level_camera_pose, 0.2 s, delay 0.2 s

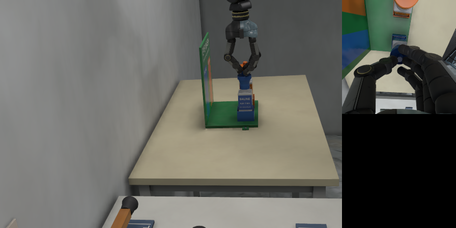R 221 452 1569, 1 100 -1, 99 -1 -14, 9, tips 0 -15 174, 30 7 177, 0 18 178, -30 7 177. Base. Camera 1465, -4 36 93, 99 10 0
R555613642501600499599499486009t500500500i500500500m500500500r500500500 B500500500

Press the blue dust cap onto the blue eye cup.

R555613642501600499599498486008t500499500m500499500r500499500
